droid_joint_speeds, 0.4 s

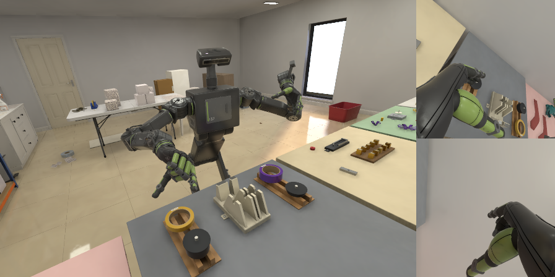R joints 65 58 -51 86 34 -28 -21, 698 -407 271, 79 -48 -37, 60 73 33, 72, tips 15 -12 123, 16 106 124, 6 44 74, -10 41 66, -21 39 60. L joints 46 54 -1 135 76 -87 123, 420 185 348, 34 -90 -29, -81 -43 39, 96, tips 15 12 123, 21 -106 124, 4 -106 125, -13 -107 122, -28 -104 102. Torso joints 404. Base. Camera 1112 -463 580, -86 33 -39, 38 92 -7

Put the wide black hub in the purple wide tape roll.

[0.28, -0.28, -0.27, -0.40, 0.86, -0.69, -0.23, 0.25, 0.000, 0.000, 0.000, 0.000, 0.000, 0.000, 0.000, 0.000, 0.000, 0.000, 0.000, 0.000, 0.000, 0.000, 0.000, 0.00, 0.00, 0.00, 0.00, 0.00, 0.00, 0.00, 0.00, 0.000, 0.000, 0.000, 0.000, 0.000, 0.000, 0.000, 0.000, 0.000, 0.000, 0.000, 0.000, 0.000, 0.000, 0.000, 0.000, 0.000, 0.000, 0.000]
